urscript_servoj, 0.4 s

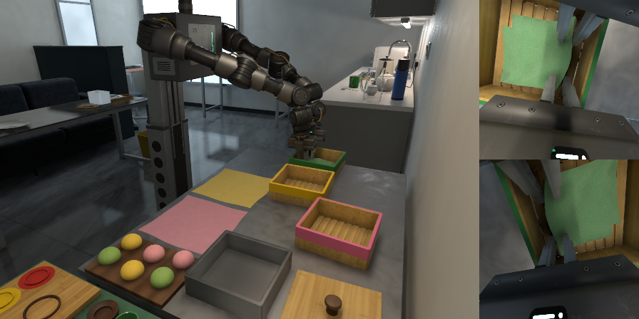R joints 70 -13 -121 18 -53 20 47, 639 -38 40, 7 14 -99, 100 -7 6, 15. L joints 71 -4 -119 29 -42 27 43, 645 43 41, 4 -35 -93, -100 6 -6, 15. Torso joints 845. Base. Camera 951 -1242 548, -42 82 -38, 89 45 -1
servoj([1.2249, -0.2331, -2.1107, 0.3170, -0.9324, 0.3539, 0.8282]) # right
rq_move(221) # right
servoj([1.2436, -0.0654, -2.0793, 0.5084, -0.7396, 0.4675, 0.7499]) # left
rq_move(220) # left
set_torso([0.845])
set_base([0.000, 0.000, 0.0000])

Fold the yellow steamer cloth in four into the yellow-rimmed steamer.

servoj([1.2880, -0.1294, -1.9614, 0.5540, -0.9914, 0.1884, 0.8551]) # right
servoj([1.2971, 0.0103, -1.9997, 0.6784, -0.7840, 0.3785, 0.7675]) # left
